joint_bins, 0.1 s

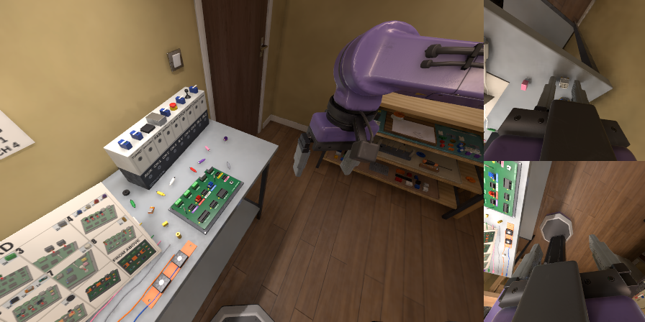R joints 163 44 45 117 -10 -104 83, 381 -185 1241, 0 0 -100, 0 -100 0, 94. L joints 144 74 -63 53 46 -61 84, 163 806 884, 24 -1 -97, 18 98 3, 34. Torso joints 829. Base. Camera 129 -3 1545, 68 -3 -74, -5 -100 0

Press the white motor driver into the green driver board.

128 128 128 128 128 128 128 255 128 128 128 128 128 128 128 91 128 128 128 128
